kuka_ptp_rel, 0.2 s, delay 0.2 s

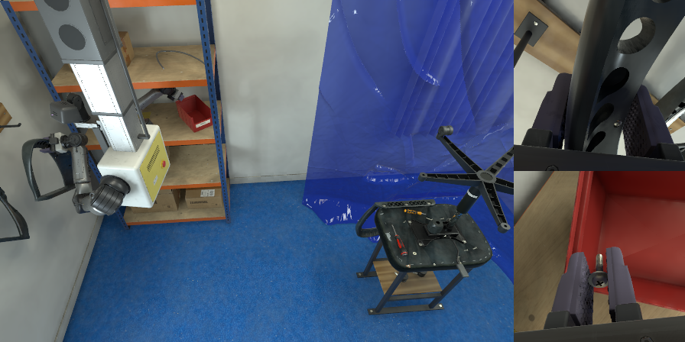R joints 65 35 84 122 121 87 -26, 16 -729 443, -24 -57 -79, -86 50 -10, 15. L joints 45 -19 -50 102 -52 -96 75, 531 -88 533, 96 26 -10, -27 79 -54, 44. Torso joints 372. Base. Camera -691 1005 1585, 8 -69 -72, -99 -11 -1

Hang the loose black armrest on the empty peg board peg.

R: PTP_REL {A1 -0.16, A2 3.64, A3 1.78, A4 -1.63, A5 0.15, A6 -0.41, A7 -0.35}
R: GRIP(11.9)
L: PTP_REL {A1 8.64, A2 -1.34, A3 -3.32, A4 -7.61, A5 9.51, A6 -0.45, A7 -0.04}
L: GRIP(34.8)
